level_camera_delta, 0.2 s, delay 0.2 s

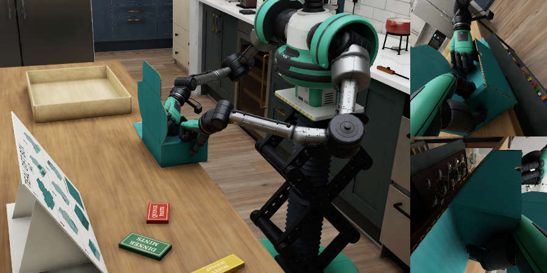R -153 681 1636, -73 64 -26, 34 1 -94, 0, tips 16 40 124, 22 52 126, 5 51 124, -12 50 120, -27 50 109. L -26 659 1455, -29 95 10, 39 21 -90, 4, tips 15 -40 124, 23 -59 124, 5 -60 125, -10 -44 57, -22 -41 51. Base. Camera 1552, 1 39 92, 100 -2 0

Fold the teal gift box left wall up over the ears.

R501511500500499501500t504533483i496480490m500493496r500498499l500500500 L499500500513499505496t505469484i498513494m500514493r500501499l501500501 B500500500
